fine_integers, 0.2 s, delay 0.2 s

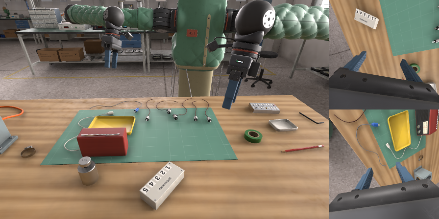R 590 -394 1025, 35 -7 -94, 94 3 34, 65. L 888 95 1038, 24 -14 -96, -92 29 -27, 97. Camera 1365 -8 1276, -85 -15 -51, -17 99 0
58991,-39425,102517,19790,20165,2802,6512,88815,9524,103770,-17591,24312,-3924,9700

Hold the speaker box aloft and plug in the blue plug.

60049,-36769,100345,24057,13663,5303,5312,92239,5759,101137,-22585,19736,-5898,9300
